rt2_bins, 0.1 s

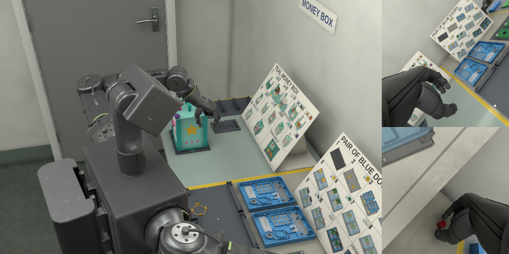R 664 -382 9, 0 0 -100, 97 -26 0, 13, tips 13 21 104, 13 57 105, 5 37 62, -8 34 55, -18 33 50. L 431 329 265, 0 0 -100, -88 48 -1, 30, tips 13 -18 104, 20 -60 105, 5 -60 105, -8 -34 56, -18 -33 50. Base. Camera -148 -707 1092, 36 73 -58, 89 -46 -2

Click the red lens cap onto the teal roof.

0 128 128 128 128 128 128 234 128 128 128 128 128 128 128 128 128 128 128 128 128 128 128 128 128 128 128 128 128 161 128 128 128 128 128 128 128 128 128 128 128 128 128 128 128 128 128 128
